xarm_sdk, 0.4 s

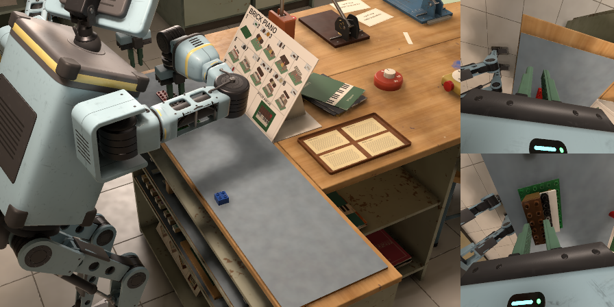R 416 54 903, 1 0 -100, 99 -15 1, 25. L 429 333 895, 0 0 -100, 99 -13 0, 18. Base. Camera -414 -1357 1993, 46 62 -63, 80 -60 0
right.set_servo_cartesian([416.0, 54.1, 903.2, 179.6, 0.0, 81.6])
right.set_gripper_position(190)
left.set_servo_cartesian([428.7, 332.7, 895.4, 180.0, -0.1, 82.8])
left.set_gripper_position(138)
base.move(0.0, 0.0, 0.0)

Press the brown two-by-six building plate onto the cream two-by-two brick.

right.set_servo_cartesian([416.0, 54.3, 887.7, 179.6, 0.0, 81.7])
right.set_gripper_position(3)
left.set_servo_cartesian([429.1, 332.8, 895.0, 180.1, -0.1, 82.7])
